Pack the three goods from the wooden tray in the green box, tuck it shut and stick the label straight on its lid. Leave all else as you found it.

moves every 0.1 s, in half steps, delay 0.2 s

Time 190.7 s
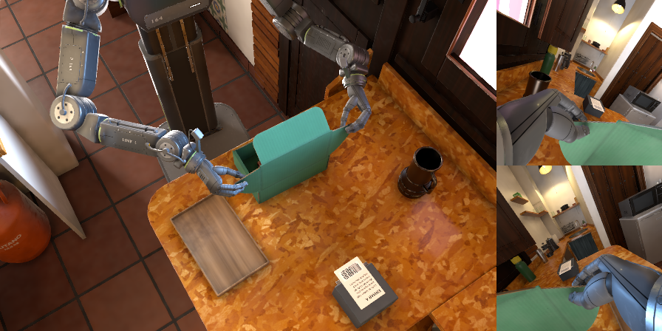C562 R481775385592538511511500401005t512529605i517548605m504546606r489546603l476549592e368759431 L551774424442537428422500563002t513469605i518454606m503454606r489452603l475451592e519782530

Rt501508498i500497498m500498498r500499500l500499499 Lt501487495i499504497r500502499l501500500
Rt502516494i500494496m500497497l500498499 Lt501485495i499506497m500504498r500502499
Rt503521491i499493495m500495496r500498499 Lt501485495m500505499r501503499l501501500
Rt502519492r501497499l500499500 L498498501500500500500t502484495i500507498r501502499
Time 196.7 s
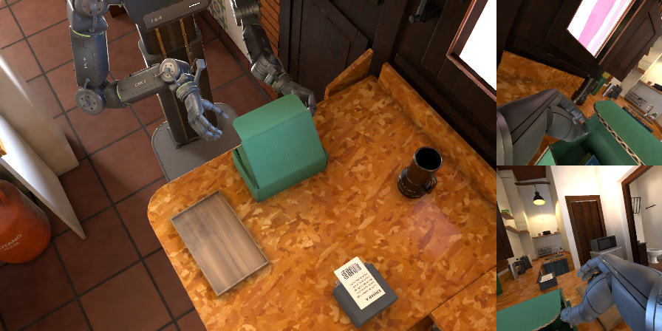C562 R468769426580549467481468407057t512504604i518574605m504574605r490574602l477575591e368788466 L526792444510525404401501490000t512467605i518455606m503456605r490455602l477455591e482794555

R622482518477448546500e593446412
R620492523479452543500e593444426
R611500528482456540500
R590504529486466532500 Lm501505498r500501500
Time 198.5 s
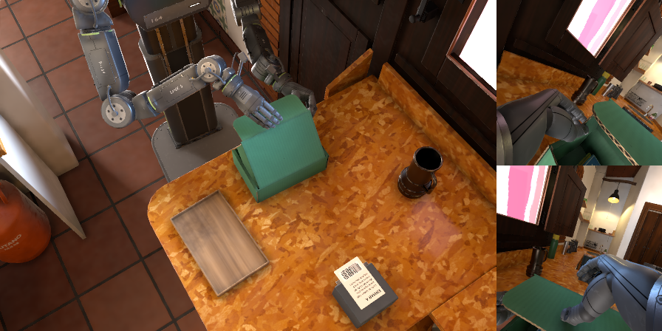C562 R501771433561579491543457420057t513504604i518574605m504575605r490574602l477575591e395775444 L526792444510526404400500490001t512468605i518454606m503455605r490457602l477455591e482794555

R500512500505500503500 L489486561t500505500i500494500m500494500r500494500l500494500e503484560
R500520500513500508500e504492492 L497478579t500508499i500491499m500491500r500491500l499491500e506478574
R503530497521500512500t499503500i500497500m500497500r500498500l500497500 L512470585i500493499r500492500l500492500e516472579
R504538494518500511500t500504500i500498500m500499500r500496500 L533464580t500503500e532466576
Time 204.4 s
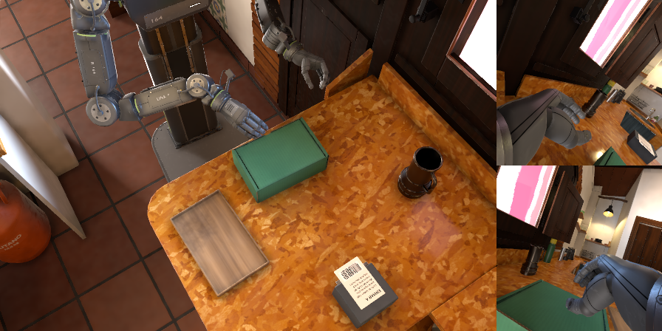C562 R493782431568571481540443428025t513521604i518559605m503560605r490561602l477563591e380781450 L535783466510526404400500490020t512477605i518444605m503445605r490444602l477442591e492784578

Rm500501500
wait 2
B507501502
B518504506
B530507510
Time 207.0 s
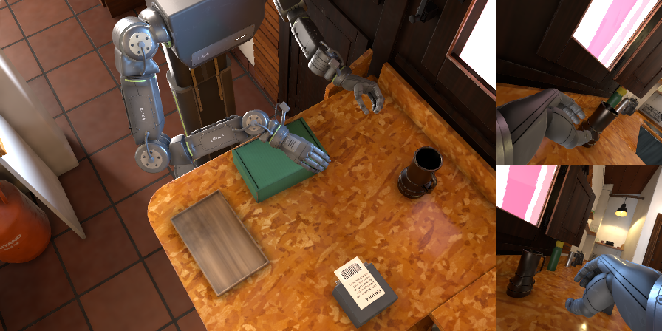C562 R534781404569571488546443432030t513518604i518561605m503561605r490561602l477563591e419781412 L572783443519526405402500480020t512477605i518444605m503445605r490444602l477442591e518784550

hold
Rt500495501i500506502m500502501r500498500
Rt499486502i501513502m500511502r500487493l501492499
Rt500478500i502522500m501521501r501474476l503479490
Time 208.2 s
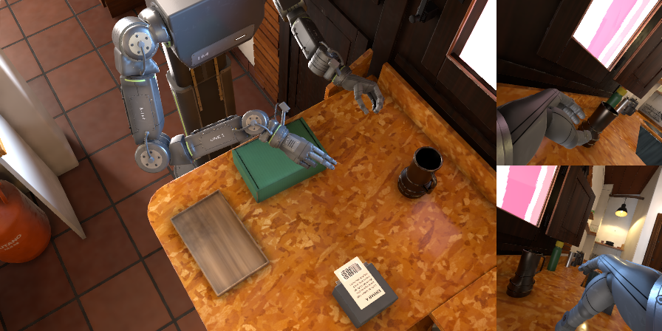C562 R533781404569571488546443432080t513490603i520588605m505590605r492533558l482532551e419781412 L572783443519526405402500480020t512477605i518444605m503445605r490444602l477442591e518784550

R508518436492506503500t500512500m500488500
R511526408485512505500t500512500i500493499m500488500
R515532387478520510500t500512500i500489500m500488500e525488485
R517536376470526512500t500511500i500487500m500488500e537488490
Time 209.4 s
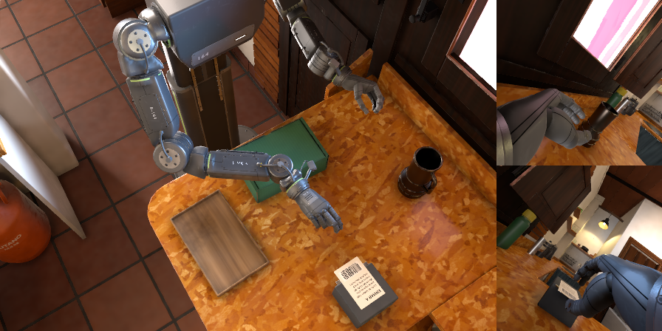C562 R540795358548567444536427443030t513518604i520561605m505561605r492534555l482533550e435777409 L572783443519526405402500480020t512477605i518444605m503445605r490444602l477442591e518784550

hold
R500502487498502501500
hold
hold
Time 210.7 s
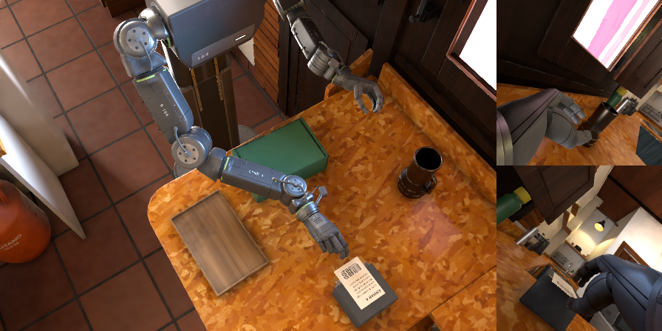C562 R543801344541564435535423446026t513521604i520559605m505558605r492534555l482532550e447772409 L572783443519526405402500480020t512477605i518444605m503445605r490444602l477442591e518784550

R516508473t500503500i500496500m500496500e567448505
R509500476t500502500i500496500m500496500r500500501
R503496484t500501500i500498500m500499500
R499496492t500504499i500498499m500498499r500500499
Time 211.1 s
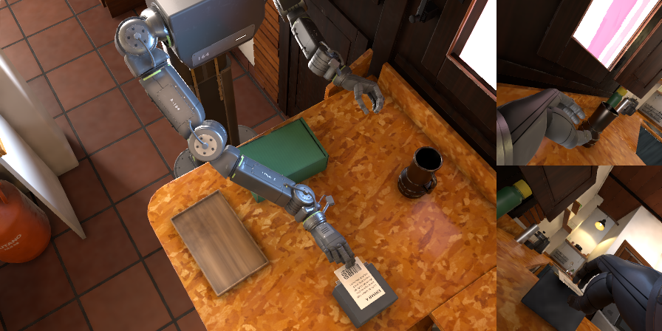C562 R548805338541564435534423446016t513525604i520554605m505554605r492534556l482533550e460763411 L572783443519526405402500480020t512477605i518444605m503445605r490444602l477442591e518784550

Rt500500501i500499500m500499500
Rt500501500
Rt500504499i500497500m500498500r500500499l500500499
Rt500503500i500497500m500497500r500500501l500499500
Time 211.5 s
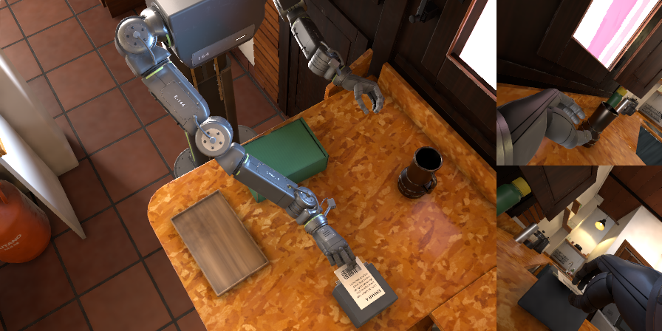C562 R548804337541564435534423446013t513527604i520553605m505552605r492534555l482533550e463761411 L572783443519526405402500480020t512477605i518444605m503445605r490444602l477442591e518784550

Rt500503500i500496500m500496500
Ri500496501m500496501r500500501
Rt500503500i500496500m500496500
Ri500495500m500495500
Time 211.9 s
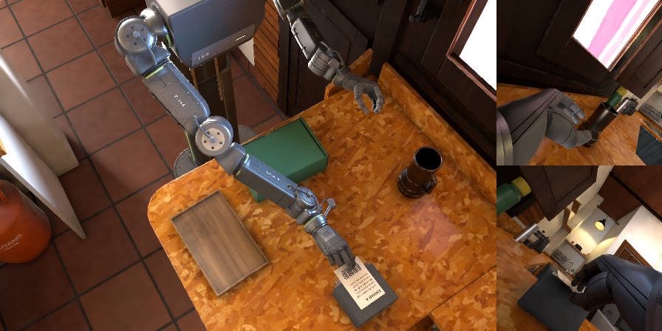C562 R548804337541564435534423446007t513530604i520549605m505549605r492534556l482532550e463761411 L572783443519526405402500480020t512477605i518444605m503445605r490444602l477442591e518784550

Rt500503501i500494500m500495500
Rt500504500i500499500m500500499
Rt500506498i499498498m500498498r500500499
Rt501510496i499497498m500497498r500500498l500501498
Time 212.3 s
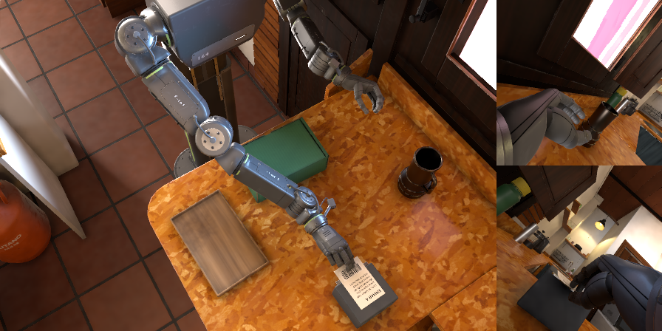C562 R548804337541564435534423446004t513529605i520545606m506546606r492534556l482532550e463761411 L572783443519526405402500480020t512477605i518444605m503445605r490444602l477442591e518784550

Ri499495497m499496498r500500497l501500498
Ri499494499m499495499
Rt500508498m499494499r500500498l500500498
Rt501508497i498494498m500493498r500500498l500500498
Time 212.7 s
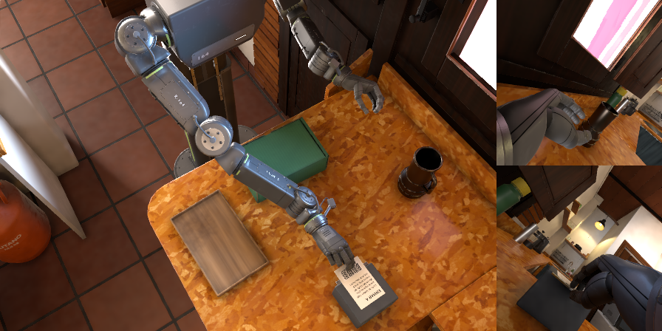C562 R548804337541564435534423446001t513532604i520545605m505546605r492534553l483533548e463761411 L572783443519526405402500480020t512477605i518444605m503445605r490444602l477442591e518784550

Rt501511496i498494497r500500498
Rt501512496m500493497r500500498l500501498
Rt501513495i499494497m499493496r500500498
hold
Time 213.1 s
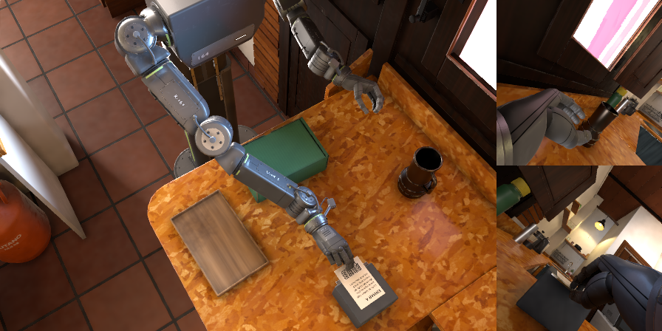C562 R548804337541564435534423446000t513532604i519544605m506546606r492534551l482533546e463761411 L572783443519526405402500480020t512477605i518444605m503445605r490444602l477442591e518784550

Rt501514495i499493498m499491496r500501498l500501498
R496496501
R495488504
R491472510m500491495r499501499l500501499e451514468
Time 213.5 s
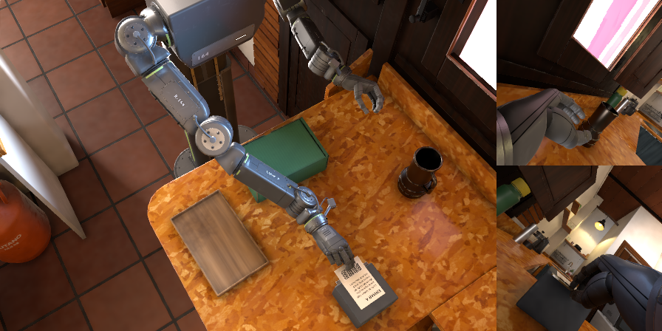C562 R548804337541564435534423446000t513533604i520544605m505546605r492534549l482534544e463761411 L572783443519526405402500480020t512477605i518444605m503445605r490444602l477442591e518784550

R487452517t501512495i498492496r499501499
R480428530
R472410541
R464404550
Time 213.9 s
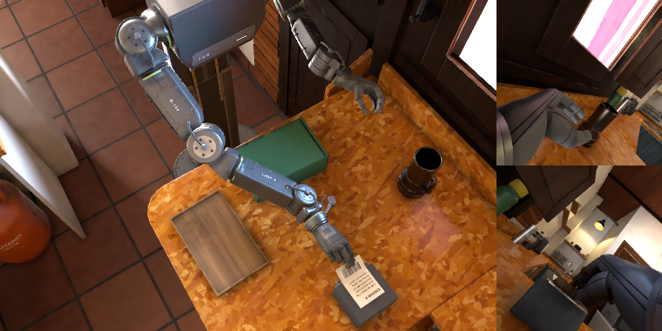C562 R547800338541564435534423446000t513535603i520543605m506543604r491535548l482535543e457763408 L572783443519526405402500480020t512477605i518444605m503445605r490444602l477442591e518784550

R460414562i498494498m499494498r500501499
R453434581
R445454601
R438470618
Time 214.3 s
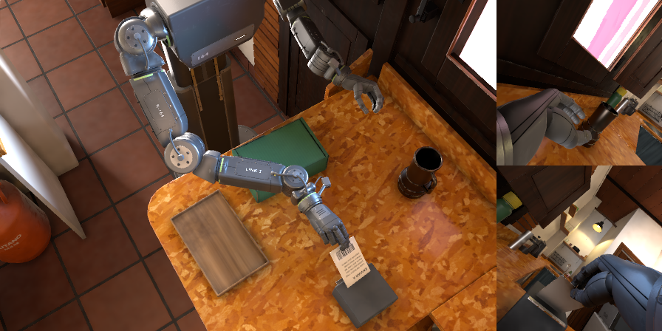C562 R542786346541564435534424446000t513535603i520543605m506543605r491536547l482535543e444767402 L572783443519526405402500480020t512477605i518444605m503445605r490444602l477442591e518784550

R433482628e433540520
R430490631497502499500e441544531
R431494633497504497500e447558556
R433496632494506496500e454576589
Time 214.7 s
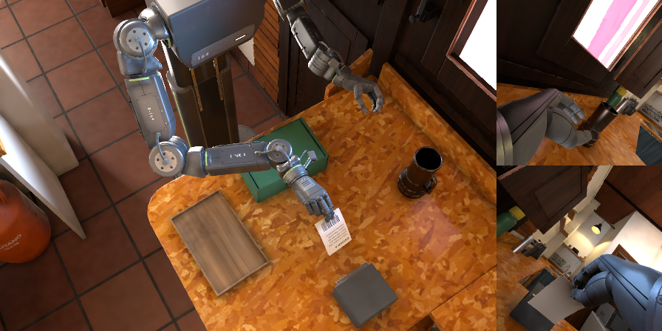C562 R533781364541564435535423446000t513535603i520543605m506543605r491536547l482535543e432773404 L572783443519526405402500480020t512477605i518444605m503445605r490444602l477442591e518784550

R433496634492508494500e458586620
R433494634492510494500e462584644
R431492635490512495500e461572648
R433490634492510494500t501511496m499494496e460558651
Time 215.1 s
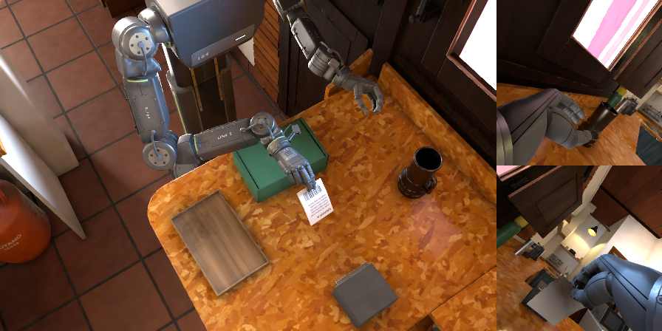C562 R522780388540561432532421447000t513535603i520543605m506543605r491536547l482535543e422786420 L572783443519526405402500480020t512477605i518444605m503445605r490444602l477442591e518784550

R435490632492508496500e457542647
R438490624e455528637
R445490613e460516613
R456492589e465508585
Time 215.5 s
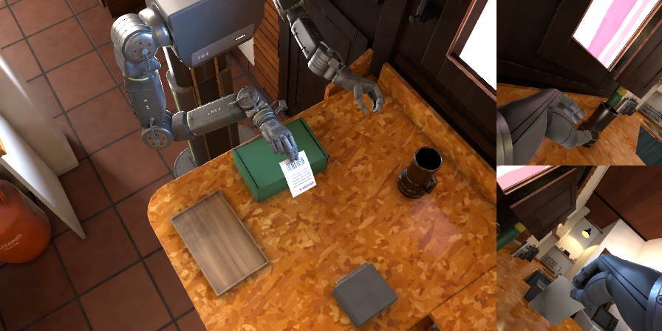C562 R513779406539558429528419449000t513534604i520543605m506543604r491536547l482535543e417793437 L572783443519526405402500480020t512477605i518444605m503445605r490444602l477442591e518784550

R469496563499502498500e475502563
R483498537
R491500518
hold
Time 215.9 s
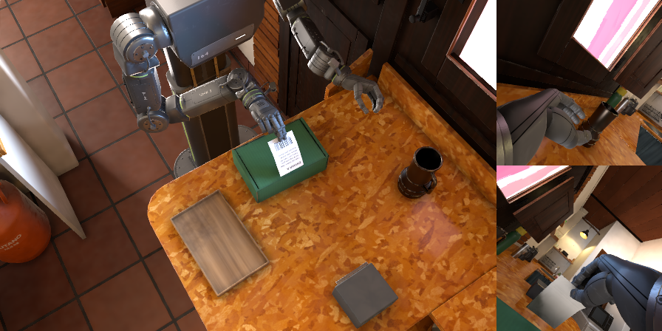C562 R506777419538558428527418449000t513534604i520543605m506543604r491536547l482535543e411795453 L572783443519526405402500480020t512477605i518444605m503445605r490444602l477442591e518784550

hold
hold
hold
hold
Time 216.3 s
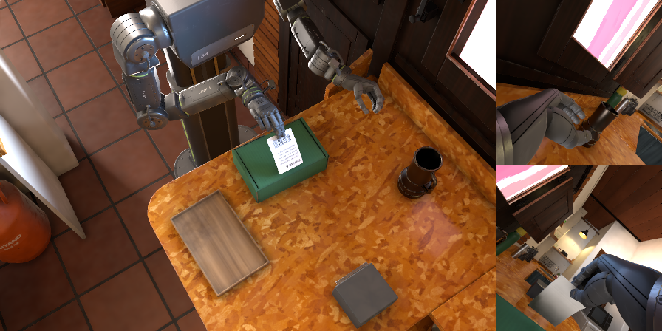C562 R506777421538557428527418449000t513534604i520543605m506543604r491536547l482535543e411795455 L572783443519526405402500480020t512477605i518444605m503445605r490444602l477442591e518784550

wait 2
R498504507499500503500
R498508513497502503500
R496518520497502505500e498500530
R494526525497502505500e491498543
R491534528e482498542
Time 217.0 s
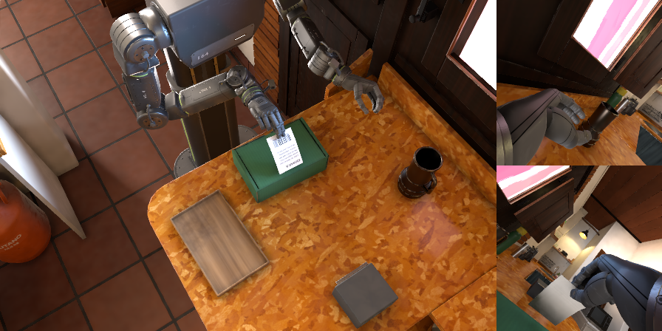C562 R506778422537557427528418450000t513534604i520543605m506543604r491536547l482535543e411795456 L572783443519526405402500480020t512477605i518444605m503445605r490444602l477442591e518784550

R487538530
R484542528497500499500
R482544529
R484546527497500497500
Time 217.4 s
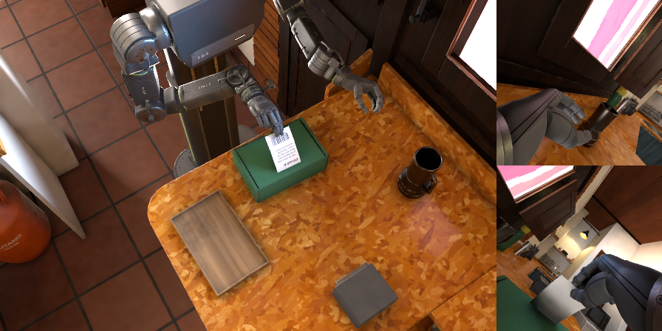C562 R505783426535557426529418450000t513534604i520543605m506543604r491536547l482535543e409795461 L572783443519526405402500480020t512477605i518444605m503445605r490444602l477442591e518784550

R485546524497500497500e480494517
R487546519495500497500e483494525
R491544516t501508497i498495498m499495497e487494523
R492540513496500499500t500503499i499498499m499498499
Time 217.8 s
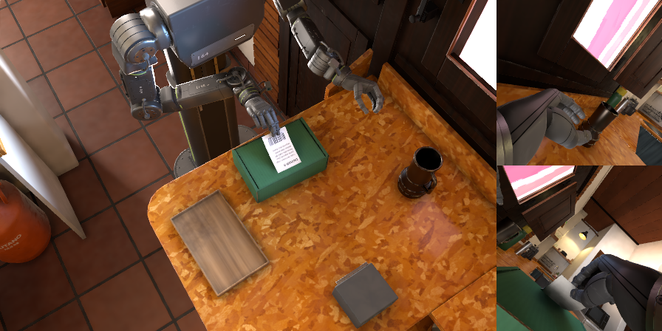C562 R502791431536555425527416452000t513534604i520543605m506543604r491536547l482535543e404794464 L572783443519526405402500480020t512477605i518444605m503445605r490444602l477442591e518784550

R494532508497500499500t500499500i500501500m500501500
R495522504t500499500m500502500
R498510501t500498500i500502500m501502500
R499500498t500497500i500503500m500503500
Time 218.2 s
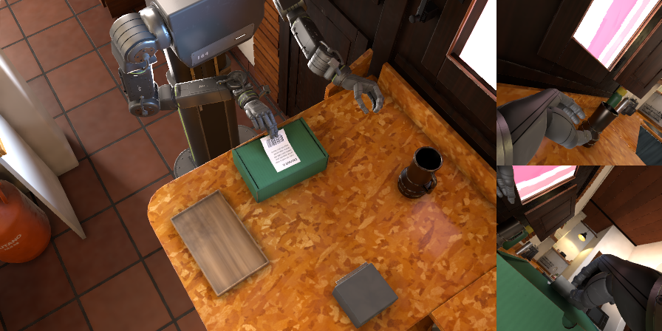C562 R502797432537553424527415454000t513533604i520544605m506544605r491536547l482535543e403793466 L572783443519526405402500480020t512477605i518444605m503445605r490444602l477442591e518784550

R501494496t500493500i500508500m500507500r500499501l500499501
R500492494t500492500m500507500r500500503l500500502
R500492494t500492500m499505500r500499503l500499503
R499492496t499493501m499502501r500498504l501498504
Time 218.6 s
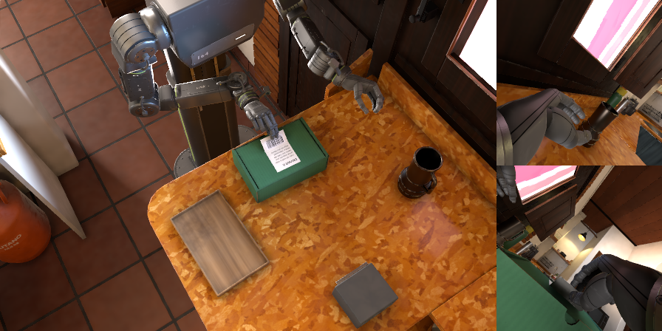C562 R502797432537553424527415454007t513529604i520549605m506549604r491536548l482535543e403793465 L572783443519526405402500480020t512477605i518444605m503445605r490444602l477442591e518784550

R497494499t499495501m499501501r500499505l501498504
R497496503r500499504l500500502
R495498504r500500503l500500501
R495500504t499500500l500500501
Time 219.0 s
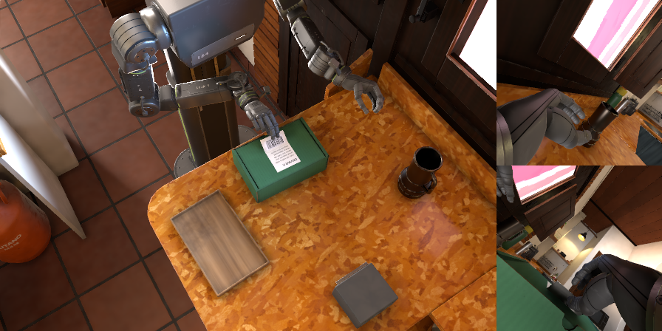C562 R502796431537553424527415454018t513521605i520552605m505552605r492534553l482533548e404794465 L572783443519526405402500480020t512477605i518444605m503445605r490444602l477442591e518784550

R495500504t499501500r500500501
R495500504t499502500l500500501
hold
R495500504t498502500l501500501
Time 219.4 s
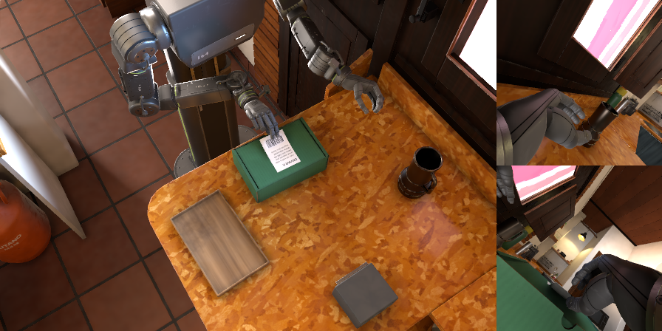C562 R501796432537553424527415454018t513521605i520552605m505553605r492534555l482533549e403793466 L572783443519526405402500480020t512477605i518444605m503445605r490444602l477442591e518784550

Rt498502500
R495498504
R495498504
R495498504t499501500
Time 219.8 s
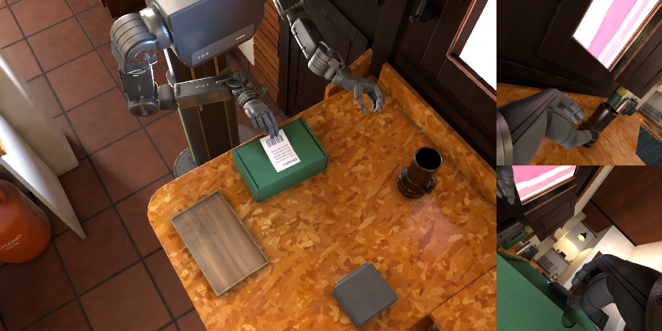C562 R501796433537553424527415454016t513524605i520552605m505553605r492534555l482533550e403793466 L572783443519526405402500480020t512477605i518444605m503445605r490444602l477442591e518784550

hold
R495500504
R497500503t500501500
R497500503t501501500
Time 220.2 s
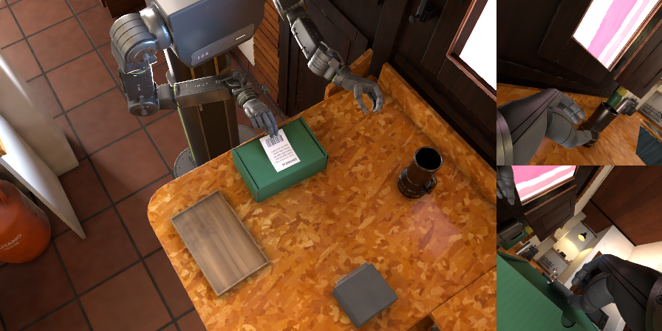C562 R501796433537553424527415454015t512525605i520552605m505553605r492534555l482533550e403793466 L572783443519526405402500480020t512477605i518444605m503445605r490444602l477442591e518784550

hold
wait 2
R487498519
R479494532503500501500t500504500i500498500m500497500e482492529
R481480532515500508500t500506500i500495500m500495500e483488550
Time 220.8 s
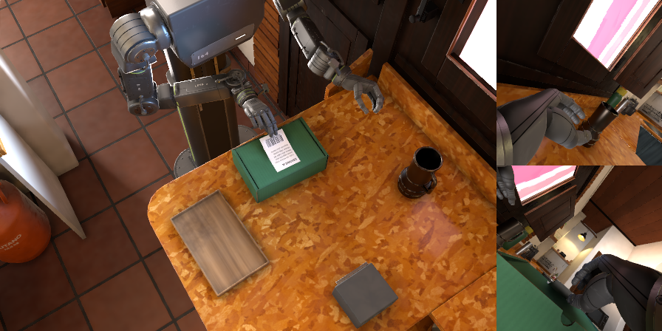C562 R501796434537553424527415454014t513526605i520552605m505553605r492534555l482533550e403793466 L572783443519526405402500480020t512477605i518444605m503445605r490444602l477442591e518784550

R492468513528498516500t500506500m500495500
R515476476540490525500t500506500i500495500m500494500
R537492441543480528500t500506500i500495500m500494500
R554506416545472527500i500495500m500495500e552514478
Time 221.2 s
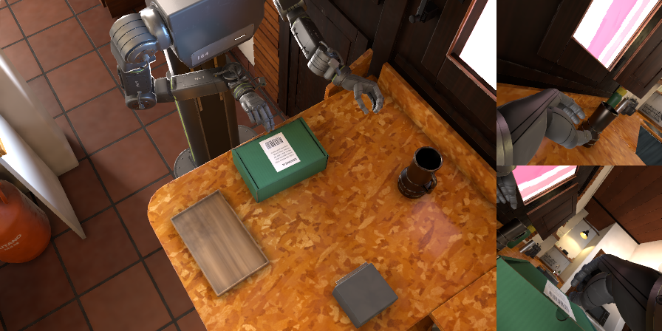C562 R498793438534562429531421447004t513531605i520548605m505548606r492534555l482533550e401791474 L572783443519525405402500480020t512477605i518444605m503445605r490444602l477442591e518784550

R563510405544468525500t500503499i499499500m500498499e568520445
R566512402546466525500t500508497i499496499m500496498r500500499l500500499e579522414
R564512409544466523500t501513495i498494498m499494497r500500498l500500498
R547522433533472516500r500500497
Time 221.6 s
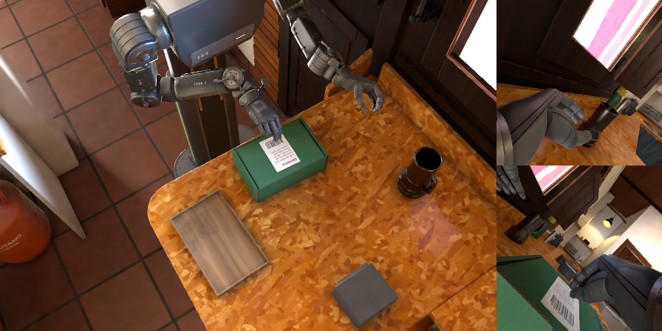C562 R505795428531580448547440436000t513535605i520544606m505543606r492534555l482533550e407793472 L572783443519526405402500480020t512477605i518444605m503445605r490444602l477442591e518784550

R526532464t500505499i500498499m500497499l501500498e523504437
R509528484i500498499r500500498l500500498e501502464
R501516496503498501500r500500498e496500476
R497498499t500505498i499497499r500501499l500501499e501500477
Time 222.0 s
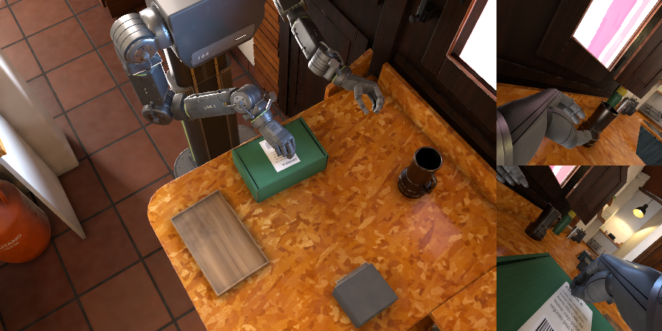C562 R514799417529591469563458434000t513537604i520543605m505542605r492534553l482533548e416795459 L572783443519526405402500480020t512477605i518444605m503445605r490444602l477442591e518784550

R494486496t501507496i498495498m499495497r500501499e501500477
R475482483t501510496i498494498m498493497r500501499l500501499e481500475
R453488474t501505498i499497499m499496499r500500498l500500498e458498476
R452506476t500503499i500498499m500498499r500501498l500500498
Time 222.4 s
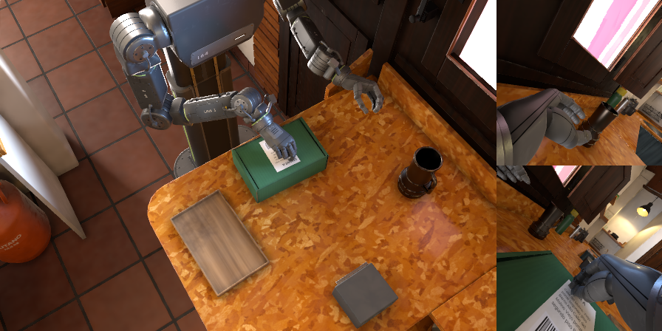C562 R514800416528591471564459435000t513538604i520544605m506543606r492534551l482534546e416795455 L572783443519526405402500480020t512477605i518444605m503445605r490444602l477442591e518784550

R466520486l500500499
R484520495r500500501l500500501
R495512497
R499496498t500505498i499496499m499497499
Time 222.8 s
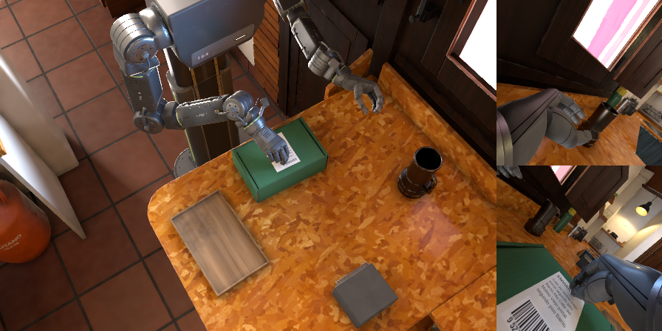C562 R507800413528591471564459435000t513538604i520544605m505543605r492535549l482534544e409795452 L572783443519526405402500480020t512477605i518444605m503445605r490444602l477442591e518784550

R497484503t501510496i498493498m499494497
R482482529t501512494i497492497m499492496r500501498l500500499
R467488558t500505498i499497499m500497499l500501498
R467506558t500501499i499499499m501499499
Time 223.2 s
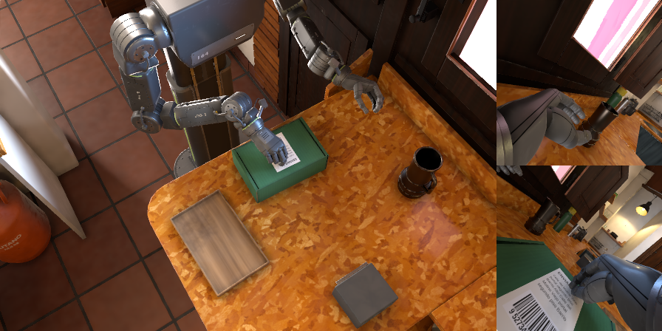C562 R507800413528591471564459435000t513539604i521544605m504542605r492535551l482534545e409795452 L572783443519526405402500480020t512477605i518444605m503445605r490444602l477442591e518784550

R475520540l501500500
R489520516m500499499r500499501l501499501
Rl501499502
R498494501r500499502
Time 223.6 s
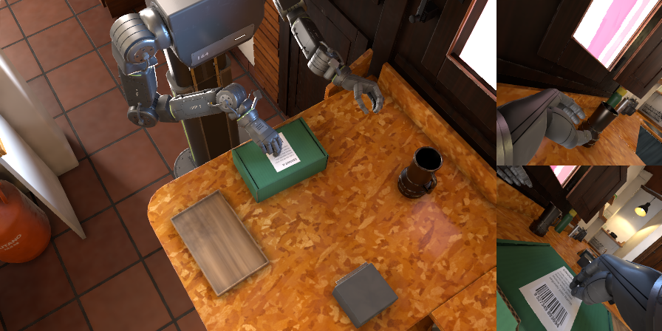C562 R503799420528591471564459435000t513538603i520544605m505542605r492536549l482535544e405794458 L572783443519525405402500480020t512477605i518444605m503445605r490444602l477442591e518784550

R503482501t501507497i499495498m500496498l500500501
R525480513t501512495i499493498m500494497r499501499l500500499e534504501
R544486525t501504498i500497499m500497499r500500498l500500498e551506508
R544506525t500501500i500499500m500499500r500501498l500501499
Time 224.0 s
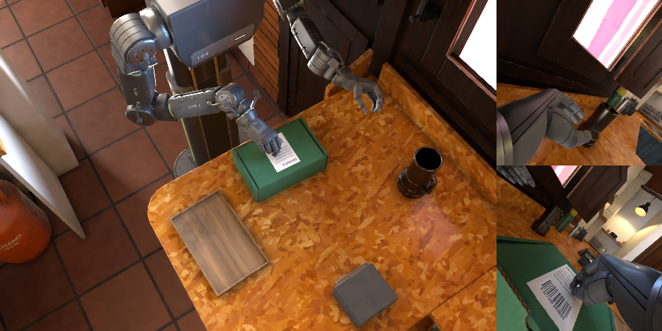C562 R503800421528591471564459435000t513538603i520544605m504542605r492534551l482534546e404794459 L572783443519526405402500480020t512477605i518444605m503445605r490444602l477442591e518784550

R529520518r500501500
R511520509r500500501l500500501
Rt500502499
R496494501t500504498i499497499m500498499r500499501l500499501
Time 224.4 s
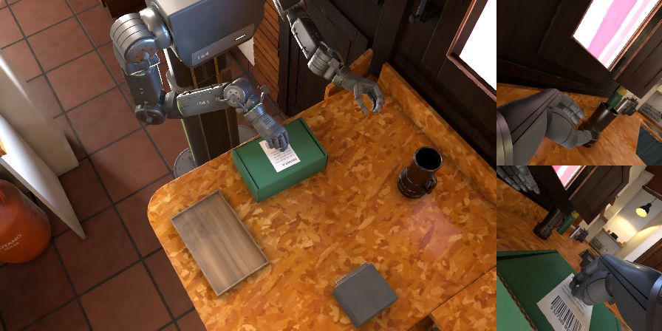C562 R509800424528591470564459435000t513538603i521544606m504542605r492535549l482535544e411795460 L572783443519526405402500480020t512477605i518444605m503445605r490444602l477442591e518784550

R495482504t501508496i498494497m500495497
R481480532t501512495i497493497m500493496r500501499l500500499
R467488558r500501498
R467506558
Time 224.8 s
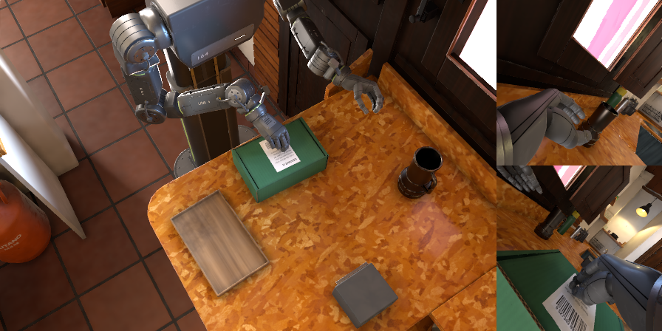C562 R509800425528591470564459435000t513539603i521543605m504542605r492535550l482534545e411795460 L572783443519526405402500480020t512477605i518444605m503445605r490444602l477442591e518784550

R475520538i498493497r499501498l500501499
R489520516
Rt502511496i498492497l500501499
R498494501t501507497i499495498m500496498r500501498l500501498
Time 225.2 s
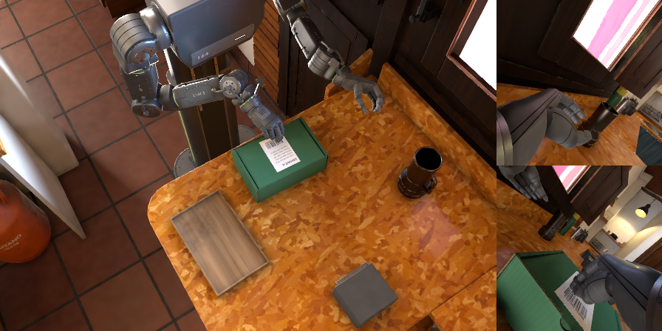C562 R505800432528591470564459435000t513541602i520544605m504541605r492536548l482534544e406794466 L572783443519525405402500480020t512477605i518444605m503445605r490444602l477442591e518784550

R495480497t500500501i500498500m500499500r500500499l500500499
R472478486t500500499r500499501l501499501e482498485
R451486474t500500499i500498499r500499503l501499502e458494474
R453506474r500499503l501499503
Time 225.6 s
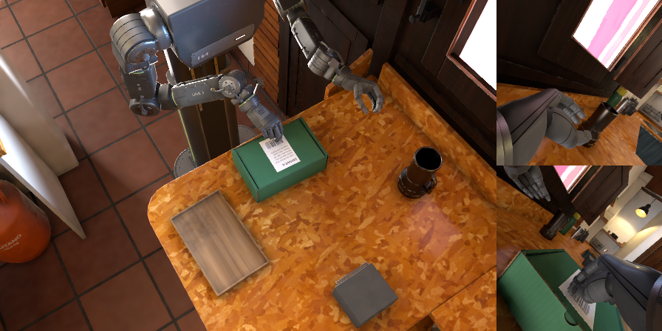C562 R505800433528591471564459435000t513540603i520544606m504542605r491537546l481535542e405794466 L572783443519526405402500480020t512477605i518444605m503445605r490444602l477442591e518784550

R469520483
R485522492r500499502
R495510497
R498480501
